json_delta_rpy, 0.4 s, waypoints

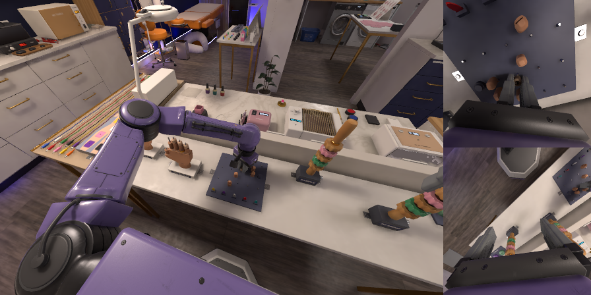R 320 -300 395, 0 0 -100, 50 87 0, 94. L 511 63 28, 0 -1 -100, 46 89 -1, 16. Base. Camera 123 26 618, 61 22 -76, 34 -94 0

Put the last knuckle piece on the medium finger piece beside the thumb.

{"right": {"position": {"x": -0.1, "y": 0.1, "z": 0.0}}, "left": {"position": {"x": -1.7, "y": 7.5, "z": 24.9}, "rotation": {"roll": 0.0, "pitch": 0.1, "yaw": -0.5}, "grip": 0.11}}
